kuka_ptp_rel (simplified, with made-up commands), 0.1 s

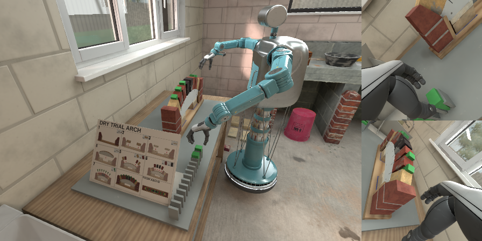R joints 83 81 -81 119 83 -39 -2, 475 -300 294, 22 6 -97, 75 62 21, 88, tips 15 -5 125, 21 99 126, 4 98 125. L joints 85 77 -111 66 130 -30 -46, 475 576 133, 0 1 -100, -98 20 1, 50, tips 15 -14 124, 22 -79 125, 4 -79 125. Torso joints 364. Base. Camera 446 1346 709, 14 -85 -50, -99 -15 -2

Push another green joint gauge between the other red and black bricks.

R: GRIP(88.2)
L: PTP_REL {A1 -0.29, A2 -0.58, A3 -0.30, A4 -0.41, A5 -0.57, A6 0.28, A7 0.48}
L: GRIP(49.9)
